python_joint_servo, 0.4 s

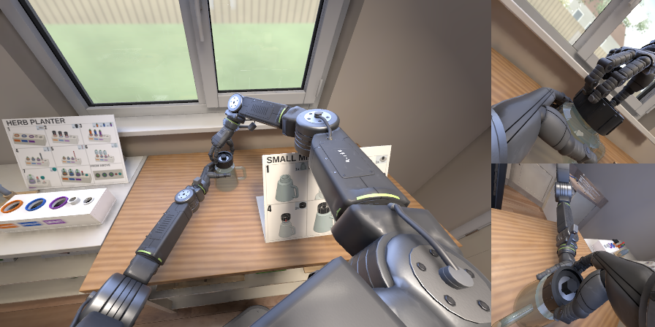R joints 91 34 -99 51 133 -81 -88, 602 -211 956, 0 0 -100, -16 99 0, 67, tips 12 0 104, 20 80 106, 5 80 105, -8 36 47, -18 35 43. L joints 43 -5 -53 52 132 -11 -15, 604 -206 895, -2 -100 -7, -100 2 0, 80, tips 13 10 103, 18 -82 105, 4 -84 106, -10 -86 103, -23 -88 85. Torso joints 700. Base. Head -29 43. Camera 127 -42 1377, 64 -36 -68, -49 -87 0
right.servo_j([1.590, 0.594, -1.725, 0.889, 2.323, -1.413, -1.529])
right.gripper.move(0.067)
right.move_thumb(0.012, 0.000, 0.104)
right.move_index(0.020, 0.080, 0.106)
right.move_middle(0.005, 0.080, 0.105)
right.move_ring(-0.008, 0.036, 0.047)
right.move_little(-0.018, 0.035, 0.043)
left.servo_j([0.745, -0.093, -0.926, 0.899, 2.300, -0.196, -0.264])
left.gripper.move(0.080)
left.move_thumb(0.013, 0.010, 0.103)
left.move_index(0.018, -0.082, 0.105)
left.move_middle(0.004, -0.084, 0.106)
left.move_ring(-0.010, -0.086, 0.103)
left.move_little(-0.023, -0.088, 0.085)
torso.move(0.700)
base.move(0.000, 0.000, 0.000)
head.move(-0.513, 0.742)

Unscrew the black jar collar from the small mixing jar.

right.servo_j([1.646, 0.724, -1.799, 1.132, 2.302, -1.137, -1.198])
right.gripper.move(0.071)
right.move_thumb(0.012, -0.001, 0.104)
right.move_index(0.020, 0.082, 0.106)
right.move_middle(0.005, 0.082, 0.105)
right.move_ring(-0.008, 0.036, 0.046)
left.servo_j([0.748, -0.092, -0.930, 0.899, 2.301, -0.196, -0.259])
left.gripper.move(0.065)
left.move_thumb(0.011, -0.021, 0.104)
left.move_index(0.017, -0.055, 0.104)
left.move_middle(0.004, -0.066, 0.105)
left.move_ring(-0.009, -0.078, 0.104)
head.move(-0.510, 0.741)
